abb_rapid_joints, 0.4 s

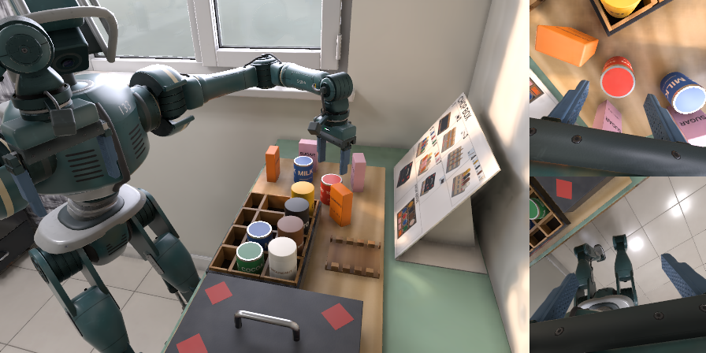R joints 143 44 -102 114 -45 98 -111, 314 -161 342, 0 0 -100, 0 -100 0, 110. L joints 94 73 -88 96 -88 95 -86, 444 420 135, 0 -1 -100, -94 33 0, 74. Torso joints 351. Base. Camera 832 -353 638, -53 66 -53, 80 60 -5
T_ROB_R: MoveAbsJ [143.2,44.2,-102.5,114.1,-45.4,98.3,-111.0], vmax, fine, tool0;
T_ROB_R: g_MoveTo 110.0;
T_ROB_L: MoveAbsJ [93.6,72.8,-87.9,95.6,-87.9,95.1,-86.5], vmax, fine, tool0;
T_ROB_L: g_MoveTo 73.7;
Set_torso [351.3];
Set_base [0.0,0.0,0.0];

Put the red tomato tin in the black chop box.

T_ROB_L: MoveAbsJ [93.1,72.8,-88.1,95.4,-88.3,94.6,-86.1], vmax, fine, tool0;
Set_base [-0.2,0.0,0.0];
